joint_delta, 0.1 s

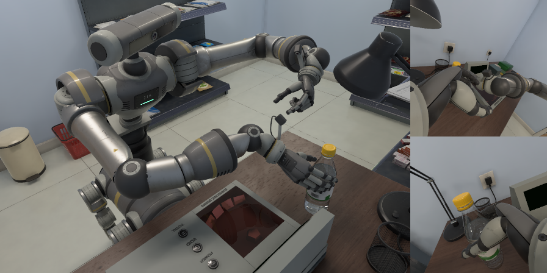R joints 106 6 -83 84 -164 60 -37, 772 190 138, 40 78 -47, 89 -46 0, 77, tips 13 -5 104, 18 84 105, 3 84 105, -10 85 102, -24 84 88. L joints 128 77 -91 100 -29 56 -171, 610 229 249, -35 -82 -46, -92 39 0, 36, tips 13 -6 105, 13 -73 105, 5 -37 63, -8 -34 56, -18 -33 50. Torso joints 149. Camera 1021 -383 661, -64 51 -58, 65 76 -6

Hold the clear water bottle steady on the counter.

R500501500501500500500499t500502500i500498500m500498500r500498500l500500500 L500500500500500500500499t500501500i500500500m500500500r500501499l500500500
